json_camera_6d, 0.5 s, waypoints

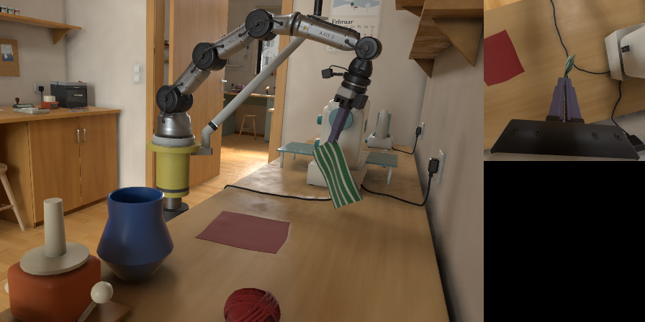R 244 -60 979, -26 88 39, 68 -12 72, 3. Camera 341, 6 -97 -22
{"arm": {"position": [0.244, -0.060, 0.979], "rotation": [-0.685, -0.451, 0.572, 0.680, -0.116, 0.724], "gripper": 0.003}}

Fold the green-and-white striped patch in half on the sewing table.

{"arm": {"position": [0.260, -0.054, 1.007], "rotation": [-0.674, -0.442, 0.593, 0.700, -0.122, 0.704], "gripper": 0.004}}
